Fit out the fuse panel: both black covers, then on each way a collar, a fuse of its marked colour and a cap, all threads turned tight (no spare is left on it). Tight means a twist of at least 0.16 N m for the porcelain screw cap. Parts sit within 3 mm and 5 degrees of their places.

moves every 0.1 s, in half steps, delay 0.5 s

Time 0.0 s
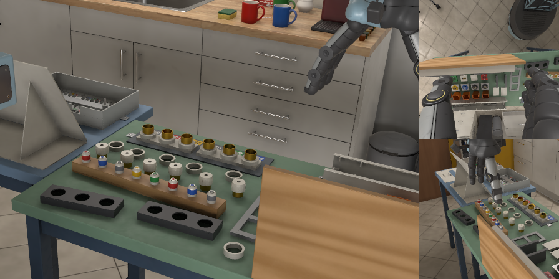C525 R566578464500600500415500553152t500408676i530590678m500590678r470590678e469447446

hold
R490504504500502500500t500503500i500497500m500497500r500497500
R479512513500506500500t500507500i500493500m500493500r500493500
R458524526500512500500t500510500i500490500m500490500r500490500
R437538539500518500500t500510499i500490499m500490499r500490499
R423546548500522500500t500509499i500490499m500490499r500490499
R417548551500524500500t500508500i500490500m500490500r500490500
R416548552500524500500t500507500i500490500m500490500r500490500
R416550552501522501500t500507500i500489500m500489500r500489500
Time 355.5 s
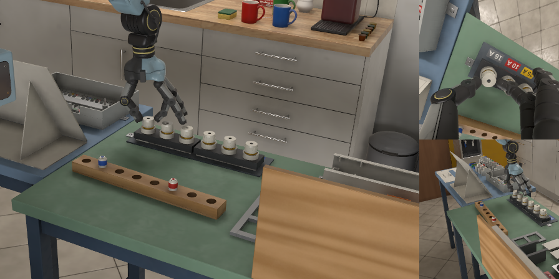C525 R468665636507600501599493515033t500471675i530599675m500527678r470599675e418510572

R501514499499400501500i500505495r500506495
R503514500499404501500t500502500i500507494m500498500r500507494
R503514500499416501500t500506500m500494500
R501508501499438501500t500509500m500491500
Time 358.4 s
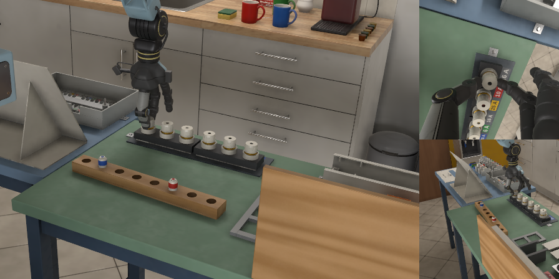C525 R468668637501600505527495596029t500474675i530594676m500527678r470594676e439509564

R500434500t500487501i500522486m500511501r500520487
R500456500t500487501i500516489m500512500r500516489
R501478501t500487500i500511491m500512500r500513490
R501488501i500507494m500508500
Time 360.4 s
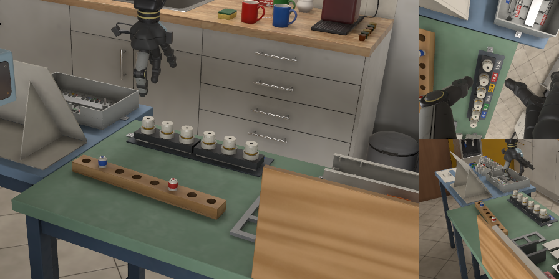C525 R468641637501600505527495596069t500453676i530624657m500545678r470624657e437489558

done
